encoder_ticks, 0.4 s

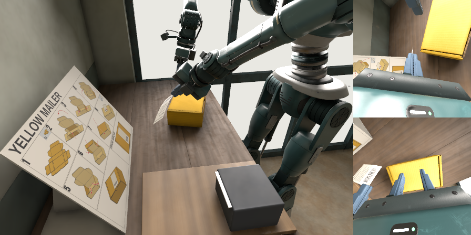R joints 107 28 -125 105 -95 62 103, 473 -138 985, 19 -8 -98, -45 -89 -1, 40. L joints 97 26 -128 96 -134 6 -14, 526 -8 979, 37 -68 -63, -64 30 -70, 0. Torso joints 486. Base. Camera 709 635 1296, -23 -81 -53, -96 29 -3
3264,2369,625,3240,970,2754,3221,40,3151,2346,591,3146,521,2119,1884,0,486,0,0,2048

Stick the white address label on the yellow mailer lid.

3262,2367,623,3239,967,2752,3223,40,3128,2279,511,3051,452,1750,1767,3,488,0,0,2048
